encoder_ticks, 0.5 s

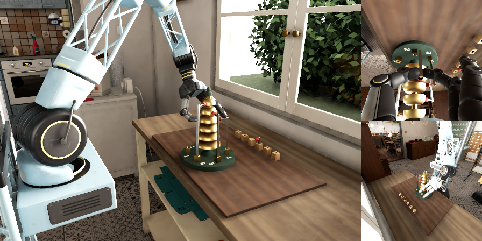R joints -16 34 20 102 -37 65 62, 635 224 138, 4 -43 -90, 99 -8 8, 1, tips 0 -15 157, 30 99 175, 0 9 159, -30 99 175. Torso joints 421. Base. Camera 41 -703 529, 45 83 -33, 88 -48 -2
1863,2430,2275,3214,1628,2786,2751,1,0,-15,157,30,99,175,0,9,159,-30,99,175,421,0,0,2048

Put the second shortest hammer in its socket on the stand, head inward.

1870,2415,2272,3243,1627,2771,2753,0,0,-8,153,30,99,175,0,-4,152,-30,99,175,421,0,0,2048
